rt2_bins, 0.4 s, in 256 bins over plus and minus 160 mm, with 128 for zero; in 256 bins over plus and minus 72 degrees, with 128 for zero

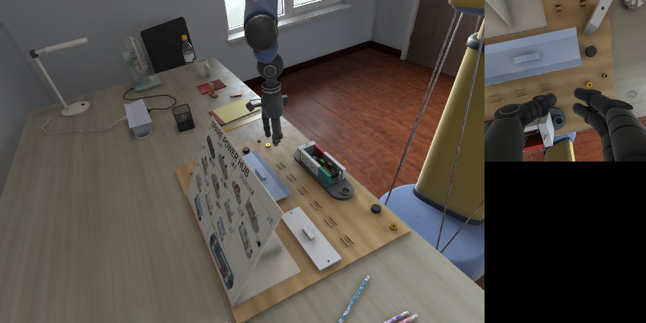R 655 -428 111, -2 -5 -100, -50 -87 6, 29, tips 0 -27 177, 15 25 178, -15 25 178. Camera 1191 188 707, -41 -64 -65, -77 62 -13

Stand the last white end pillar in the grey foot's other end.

0 182 63 130 128 129 104 206 128 128 128 128 128 128 128 128 128
